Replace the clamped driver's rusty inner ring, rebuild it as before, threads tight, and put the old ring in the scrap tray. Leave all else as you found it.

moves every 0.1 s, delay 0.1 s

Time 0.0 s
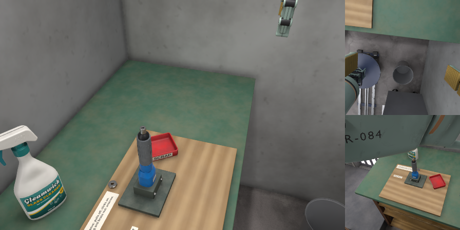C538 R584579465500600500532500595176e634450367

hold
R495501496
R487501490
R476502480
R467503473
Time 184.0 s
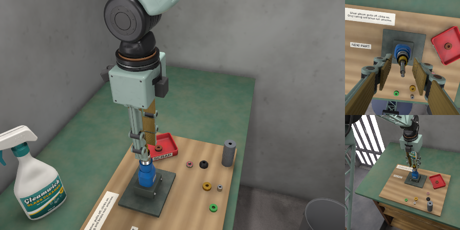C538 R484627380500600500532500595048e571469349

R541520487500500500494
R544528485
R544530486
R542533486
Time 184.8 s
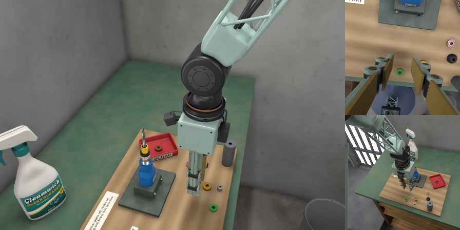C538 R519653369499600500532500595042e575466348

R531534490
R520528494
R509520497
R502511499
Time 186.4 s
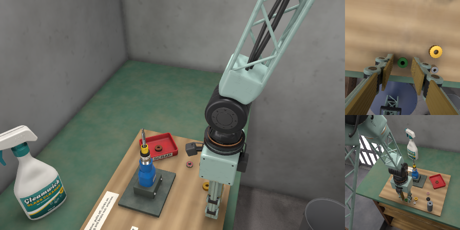C538 R528669366500600500532500595035e566474351

hold
hold
hold
hold
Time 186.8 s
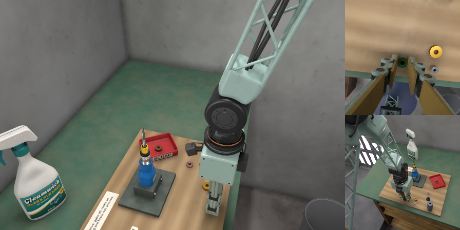C538 R528669366500600500532500595022e566474351

R500499500500500500494
R499489500
R498476501
R495460502
R490451504
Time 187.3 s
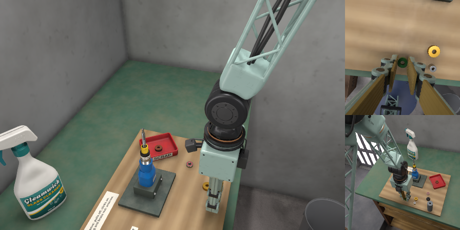C538 R527662366499600500532500595022e574468349

R484447505
R479447506
R474449508
R471451509
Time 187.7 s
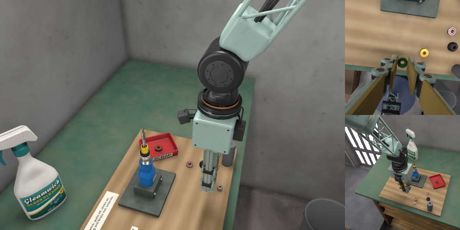C538 R520640368500600500532500595022e587459344

R467453511
R466455511
R463457512
R461459513
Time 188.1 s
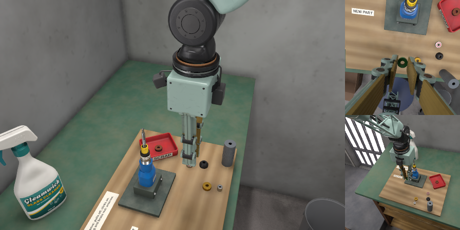C538 R507620373500600500532500595022e590458342

R458462514
R456466514
R458476513
R462487512
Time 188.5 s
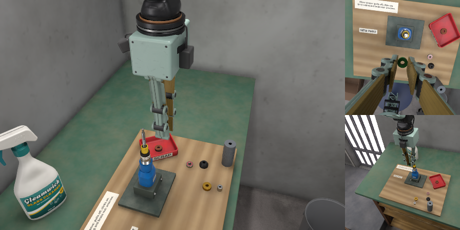C538 R487603379501600500532500595022e584461344

R474502509
R486511505
R495511502
hold
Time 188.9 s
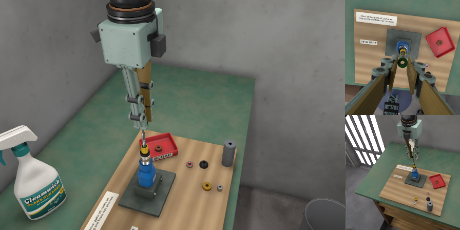C538 R480605382501600500532500595022e578465346

hold
hold
hold
R500502500
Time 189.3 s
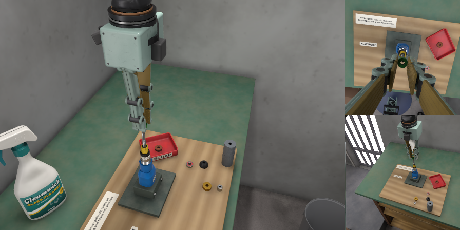C538 R480605382500600500532500595022e578465346

R500504500
R500506500
R500505500
R501505500
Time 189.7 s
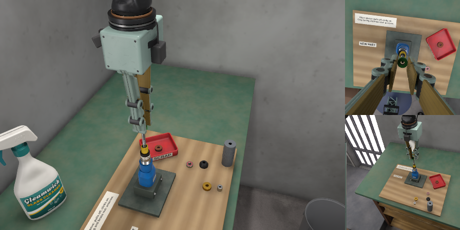C538 R480607382500600500532500595022e577465346

R501504500
R500505500
R499505500
R499505500
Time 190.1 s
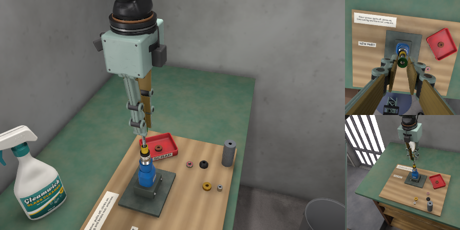C538 R480610382500600500532500595022e576466347

R500504500
hold
hold
R500500500
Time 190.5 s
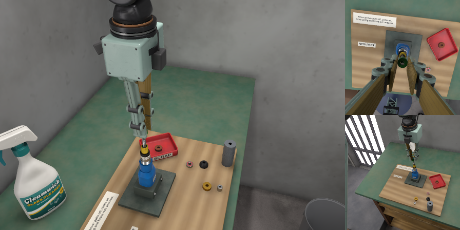C538 R480610382500600500532500595022e576466347

hold
R500502500
R500511500
R500521500
R500526500
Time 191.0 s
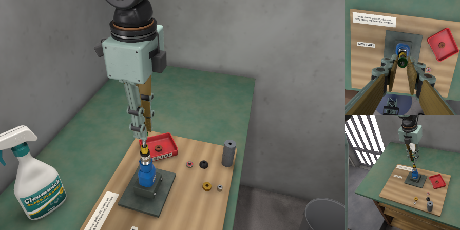C538 R480616382500600500532500595022e574467348

R500522500
R500514500
R500507500
R501503500
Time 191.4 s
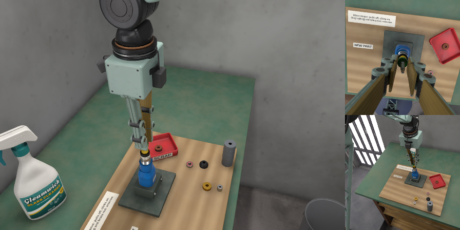C538 R480621382500600500532500595022e571469349

R500501500500500500526
hold
hold
hold
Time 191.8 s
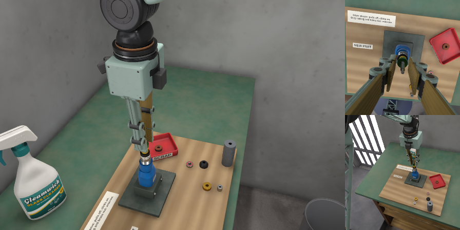C538 R480622382500600500532500595042e571470349

hold
hold
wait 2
R510501498
R521504497
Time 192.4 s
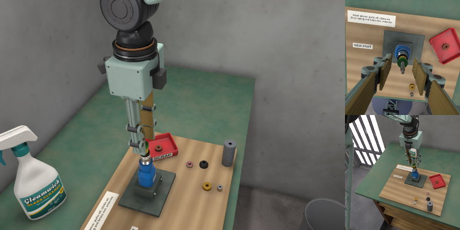C538 R481622381500600500532500595048e572469348

R533513497
R539524499500500500497
R542532501
R541535503
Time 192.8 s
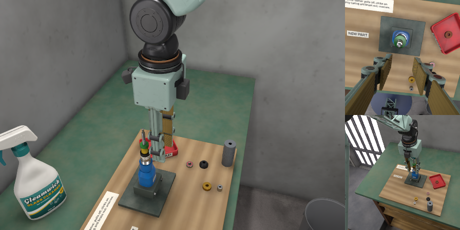C538 R499633381499600500532500595045e577466349

R540537504
R538538505
R537539505
R535540506
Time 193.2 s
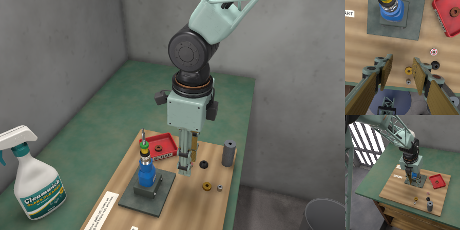C538 R513647382499600500532500595045e577467354

R532540505
R527537504
R518530503
R508521501
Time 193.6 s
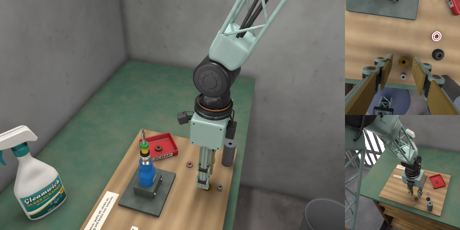C538 R524663384499600500532501595045e572473361

R503511500
hold
hold
hold
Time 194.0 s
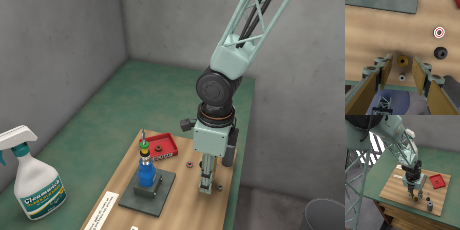C538 R525666384500600500532500595045e570474362

R499504500
R499508500
R499509500
R500506500
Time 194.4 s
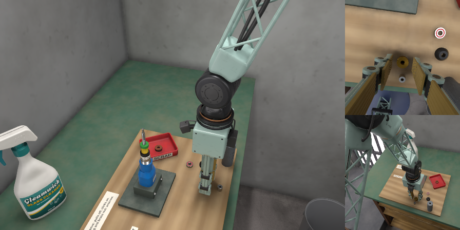C538 R525668384500600500532500595045e568476362

R500503500
R500502500500500500475
R500501500
hold
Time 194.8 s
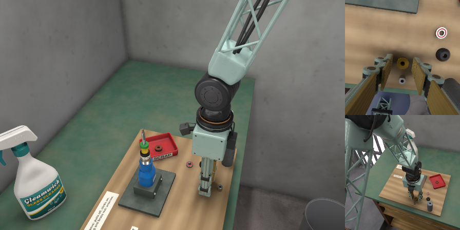C538 R525669384500600500532500595027e567477363

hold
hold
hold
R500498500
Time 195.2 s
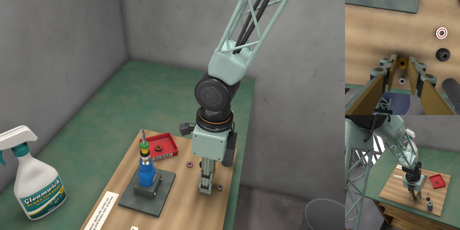C538 R525669384500600500532500595025e567477363

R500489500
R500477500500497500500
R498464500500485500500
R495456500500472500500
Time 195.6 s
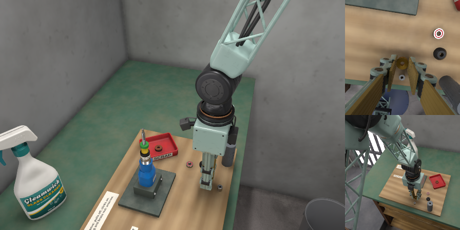C538 R524658384499600500518500598027e573471360

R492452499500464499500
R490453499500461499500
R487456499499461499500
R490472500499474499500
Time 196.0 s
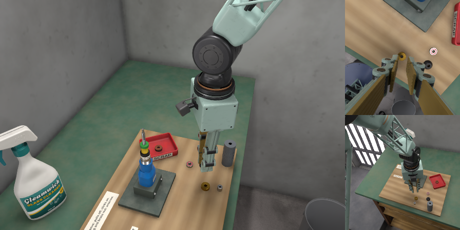C538 R520639384499600500465500594020e585462353

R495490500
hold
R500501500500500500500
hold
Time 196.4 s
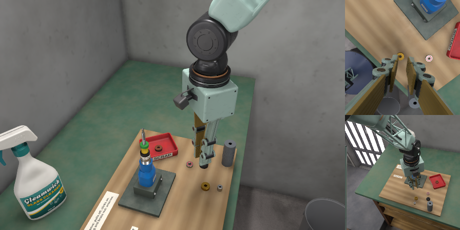C538 R519638384500600500461500592020e586462352

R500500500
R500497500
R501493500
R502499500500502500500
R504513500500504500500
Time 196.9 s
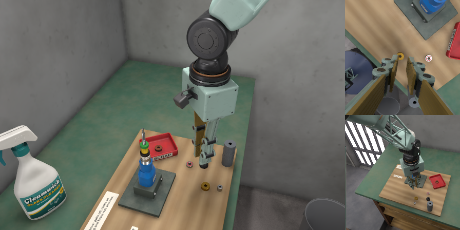C538 R519636384500600500462500592020e587461352

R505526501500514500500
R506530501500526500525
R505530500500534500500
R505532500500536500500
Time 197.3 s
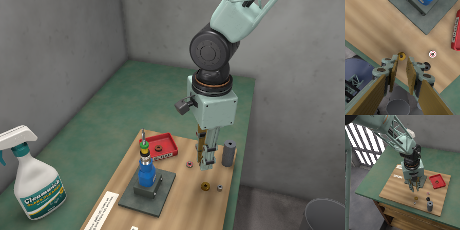C538 R522647384500600500488500599021e580466356

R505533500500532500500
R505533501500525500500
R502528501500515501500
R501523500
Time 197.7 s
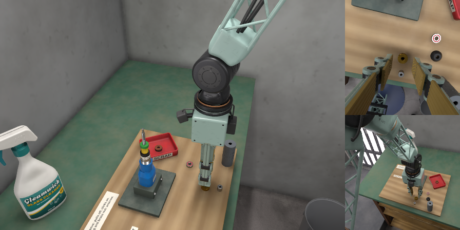C538 R523662385500600499531501595045e572473361

R502514500501501500500
hold
R500500500
hold
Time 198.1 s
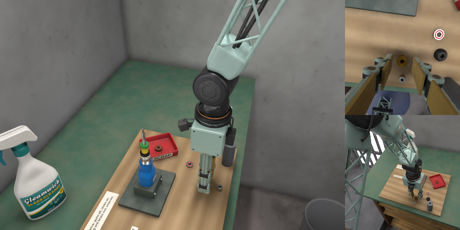C538 R524666384500600500532500595045e569475362

hold
R500503500
R499506499
R499508499
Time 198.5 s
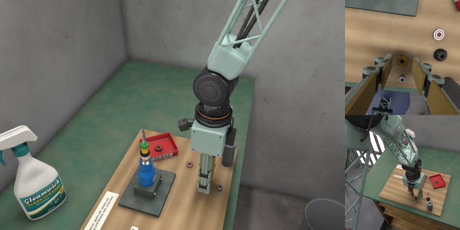C538 R524667384500600500532500595045e568475362

R500507500
R500505500
R500502500500500500460
R500500500500500500460
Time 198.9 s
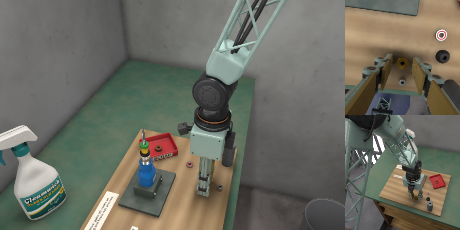C538 R523669384501600500532500595045e567477363

R500500500500500501460
R500500500500500501460
R500500500500500500500
hold
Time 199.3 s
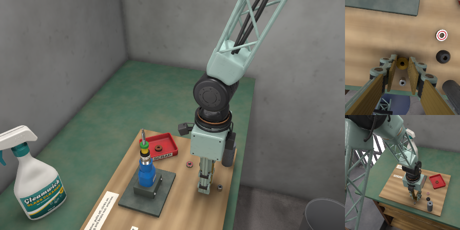C538 R524669384500600500532500595026e567477363

hold
R500492500
R500481500
R499467500500489500500
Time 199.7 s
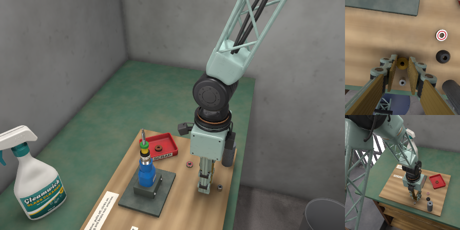C538 R523666384500600500532500595025e569475361

R496458500500475500500
R494453499499465499500
R492453499500461499500
R488455499500460499500
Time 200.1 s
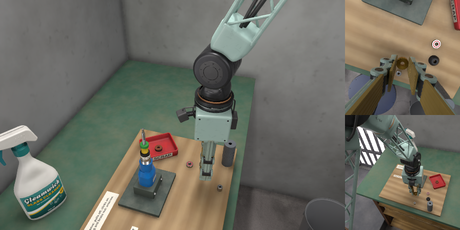C538 R522649384500600500495500600025e581465355

R486455499500460499500
R484456499500459499500
R482457499499459500500
R479458499499459500500
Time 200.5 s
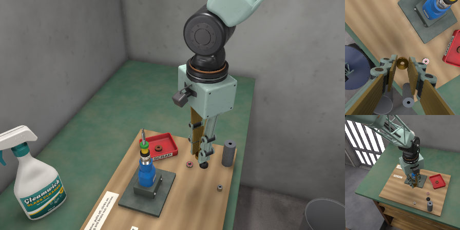C538 R516630384500600501440500580025e590459349

R476459499500460500500
R474461498500460500500
R472462498500459500500
R469464499499459500500
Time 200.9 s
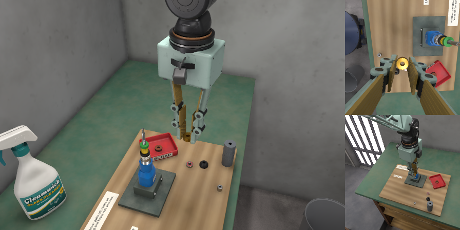C538 R506613383500600500405500533025e592457345

R467466498499459500500
R463472498500459500500
R460478497500460501500
R462492497500460501500
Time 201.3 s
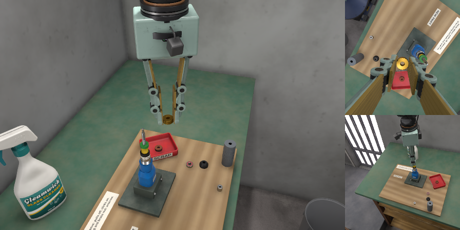C538 R490598382501600500406501467025e587459345

R468507498500459501500
R479519499500459501500
R489523500500460501500
R497518500499472502500
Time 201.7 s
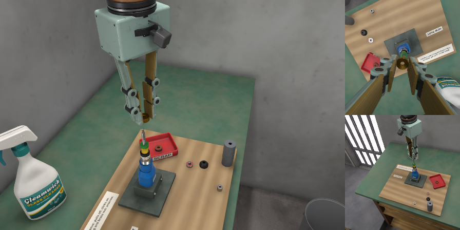C538 R480602382502600500435501424025e578465346

R499509500500487502500
hold
R500499500500500500500
hold
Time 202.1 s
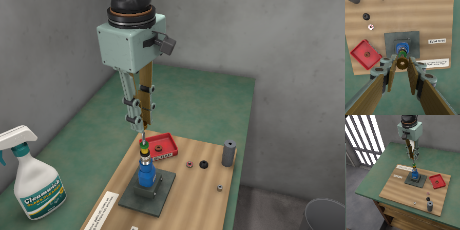C538 R480605382500600500450500413025e578465346

hold
R500501500
R501503500
R501505500
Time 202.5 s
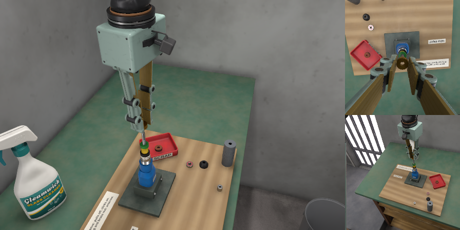C538 R480606382500600500450500413025e577465346

R501505500
R500505500
R500505500
R500505500
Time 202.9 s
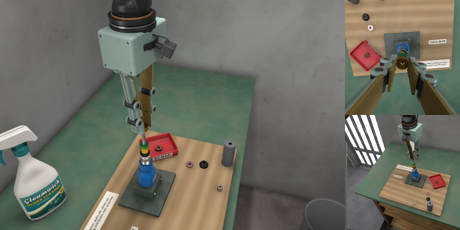C538 R480608382500600500450500413025e577466347

R500505500
R500505500
R500505500
R500503500
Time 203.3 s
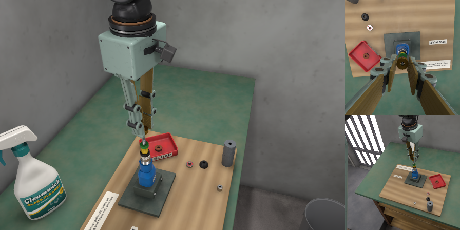C538 R480610382500600500450500413025e576466347

hold
hold
R500508500
R500516500
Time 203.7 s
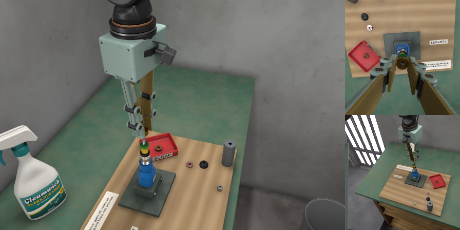C538 R480611382500600500450500413025e575466347

R500519500
R500514500
R500509500
R500506500
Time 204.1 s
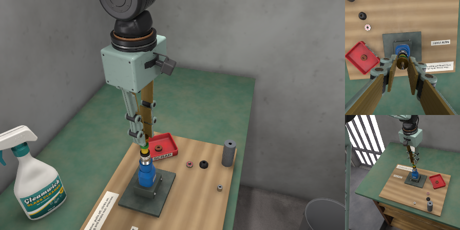C538 R480618382500600500450500413025e573468348

hold
hold
R500500501500517500500
R500500501500534500500
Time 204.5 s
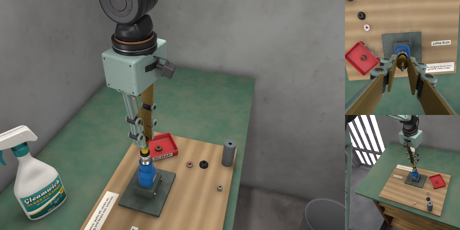C538 R480619382500600500448500414025e572468348

R500500500500541500500
R500500500500542500500
R500500501500542500500
R500500501500541500500
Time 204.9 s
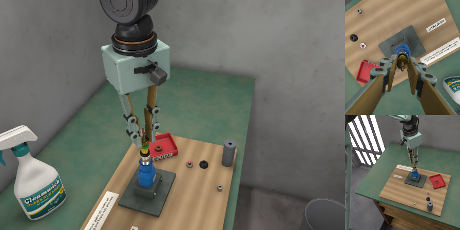C538 R480619382500600500409500459025e572469348

R500500501500541500500
R500500501500541500500
R500500501500541500500
R500500501500541500500
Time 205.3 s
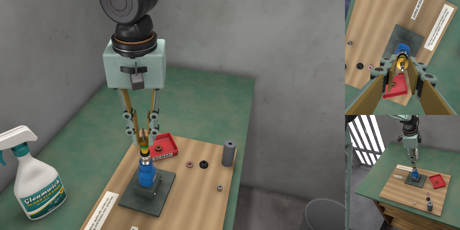C538 R480619382500600500403500525025e573468348

R500500501500541500500
R500500501500542500500
R500500501500542500500
R500500501500541500500
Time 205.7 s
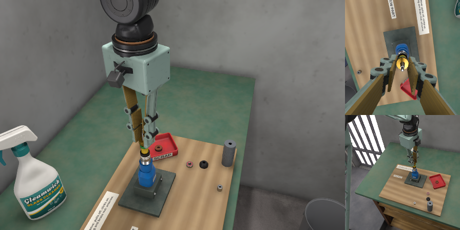C538 R480619382500600500430500571025e573468348

R500500501500541500500
R500501501500541500500
R501501500500541500500
R501501500500541500500
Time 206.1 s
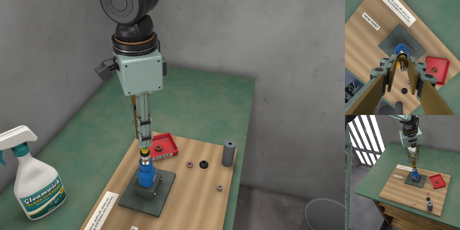C538 R480619382500600500483500598025e573468348

R501501500499541500500
R501501500499542500500
R500501500500542500500
R500501500500541500500
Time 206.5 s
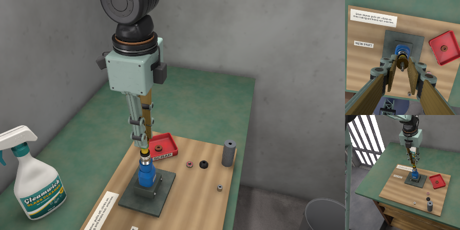C538 R480619382499600500543500590025e573468348

R500501500499541500500
R501501500499541500500
R500501500500541500500
R500501500500541500500
